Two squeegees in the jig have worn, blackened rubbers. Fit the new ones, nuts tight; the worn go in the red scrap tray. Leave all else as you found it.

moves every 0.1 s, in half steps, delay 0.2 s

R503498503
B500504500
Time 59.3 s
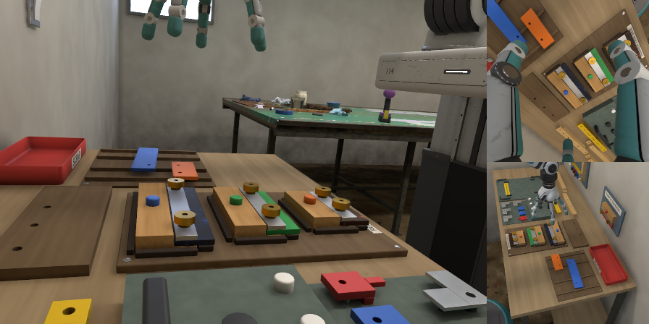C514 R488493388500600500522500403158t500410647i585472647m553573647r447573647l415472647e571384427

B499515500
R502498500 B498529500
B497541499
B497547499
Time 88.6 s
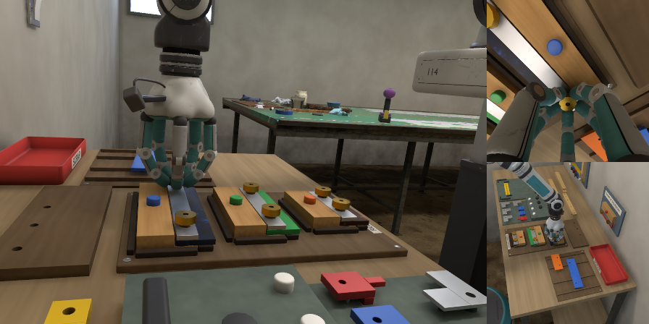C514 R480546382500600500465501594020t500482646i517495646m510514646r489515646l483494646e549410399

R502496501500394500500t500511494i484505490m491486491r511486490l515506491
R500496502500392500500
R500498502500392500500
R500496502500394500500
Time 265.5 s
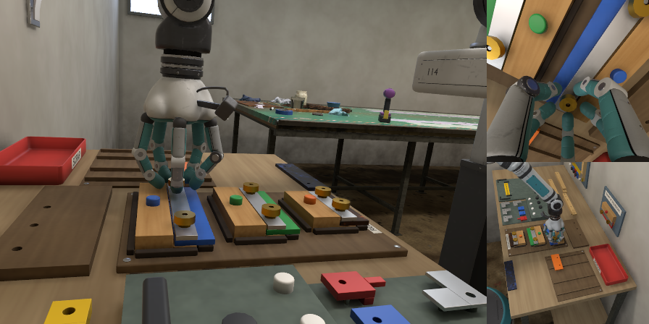C514 R480546382500600500400500496038t500473647i525492647m516521646r484522646l475492646e549410399

R502498501500392498500
R502498501500392500500
R502498501500394500500
R500498502500394500500
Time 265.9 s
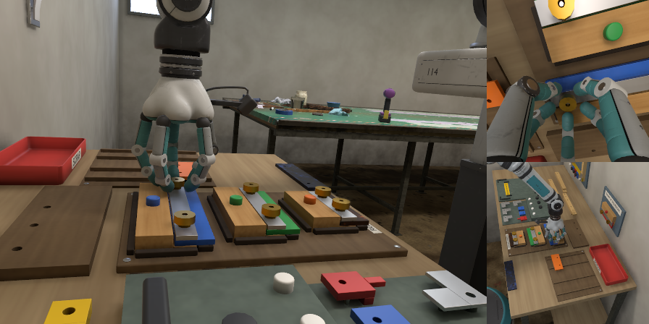C514 R480546381500600500426500432038t500473647i525492647m516521646r484522646l475492646e549410399

R500498502500394500500
R502498501500394500500
R502498501500392500500t500501500i499501500l501500500
R502498501500392500500t500505500i495502500m498497500r502497500l504501500
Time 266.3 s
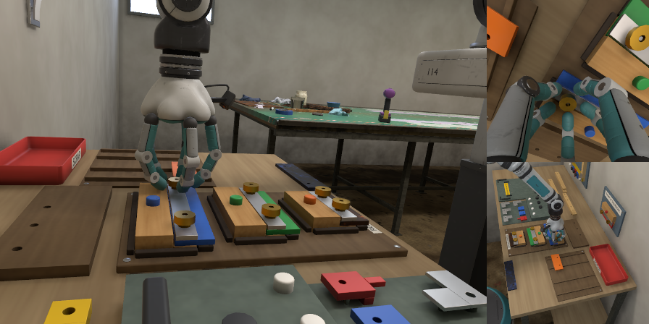C514 R480546381500600500496500400038t500473647i525492647m516521646r484522646l475492646e549410399

R500498502500396500500t500508500i492503500m496494500r504494500l507502500
R501498504498430500500t500510500i495501500m494492500r506492500l510503500
Rt500505500i495502500m497497500r503497500l505502500
Rt500504500i495501500m497496500r503496500l505502500
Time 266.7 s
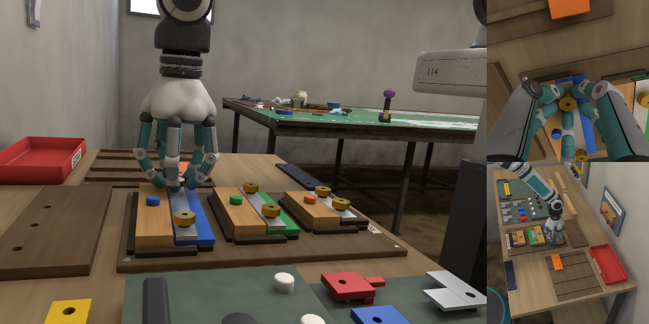C514 R480546381500600500569500428025t500480647i520494647m512517646r487517646l480494647e549410399

R502498501500506500500t500503498i496501498m498498498r502497498l503501498
R502498501500538500500t500508496i491503495m494492495r506491495l510503495
R502498501500578500500t500510494i488504492m493490493r508489492l513504492
R502498501500602500500
